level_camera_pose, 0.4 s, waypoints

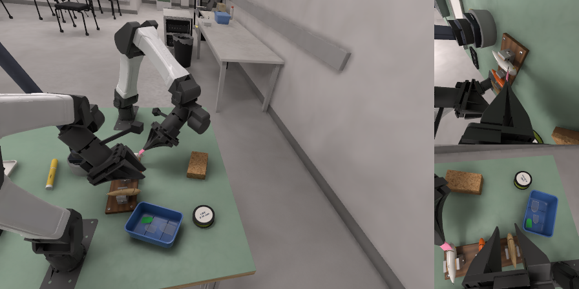R -156 455 397, 59 81 -4, 20 -19 -96, 32. L -183 492 537, -56 63 -55, 68 72 14, 0. Camera 567, 7 64 76, 99 -11 0
R461614349559581496520481404032 L454623384444563445568572514000

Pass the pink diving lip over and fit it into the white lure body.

L454623384445563445568572514000
